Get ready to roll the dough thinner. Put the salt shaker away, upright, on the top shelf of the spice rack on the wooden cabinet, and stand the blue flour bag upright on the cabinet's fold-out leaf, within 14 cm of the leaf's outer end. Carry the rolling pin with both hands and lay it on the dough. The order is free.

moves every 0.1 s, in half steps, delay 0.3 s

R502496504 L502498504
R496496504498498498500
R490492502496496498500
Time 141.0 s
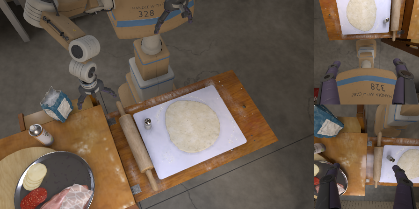C564 R442727364500600500593500538126t500426646i500574647e409645406 L519684427500600500408500462126t500575646i500426647e548622479

R478486503494492494500e477492517
R466480501492486490500e459490530
R454474502487482486500
R446470498483478485500e432506545
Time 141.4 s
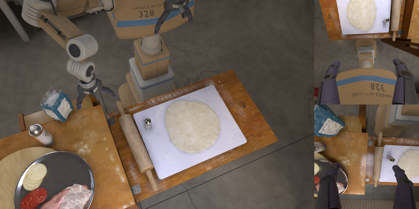C564 R440726363501600498592499540126t500426646i500574647e407645407 L519684427500600500408500462126t500575646i500426647e548622479

R442470498483476485500e434510549
R442470498483476485500
R440472500483476485500e440524546
R438478504483476485500e446526546
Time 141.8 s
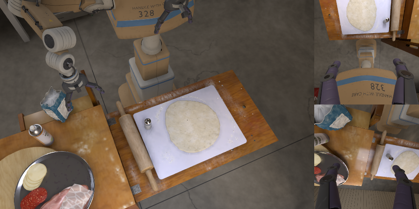C564 R429721362513598489584494554126t500426646i500574647e394644416 L519684427500600500408500462126t500575646i500426647e548623479

R432488513483478485500e448532548
R429502523483478487500e450538550
R423516531483478487500e452542554
R421528537485480487500e460536556
